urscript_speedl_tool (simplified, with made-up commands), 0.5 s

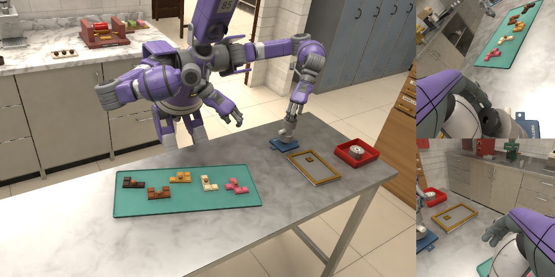R 126 631 1015, 31 88 36, 76 0 -65, 70, tips 15 4 124, 24 89 126, 7 89 125, -10 40 66. L 398 678 1148, 1 100 1, 46 -1 89, 45, tips 15 -17 125, 24 -77 125, 6 -76 125, -10 -41 65. Base. Camera 833, 4 58 81, 100 -8 0

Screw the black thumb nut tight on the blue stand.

right: speedl(in_tool([0.000, 0.000, 0.000, 0.00, 0.00, 0.00]), a=5)
right: rq_move(69)
right: set_thumb([0.000, 0.000, 0.000])
right: set_index([0.000, 0.000, 0.000])
right: set_middle([0.000, 0.000, 0.000])
right: set_ring([0.000, 0.000, 0.000])
left: speedl(in_tool([0.000, 0.000, 0.000, 0.00, 0.01, -1.85]), a=5)
left: rq_move(135)
left: set_thumb([0.000, 0.000, 0.000])
left: set_index([0.000, 0.000, 0.000])
left: set_middle([0.000, 0.000, 0.000])
left: set_ring([0.000, 0.000, 0.000])
set_base([0.000, 0.000, 0.000])
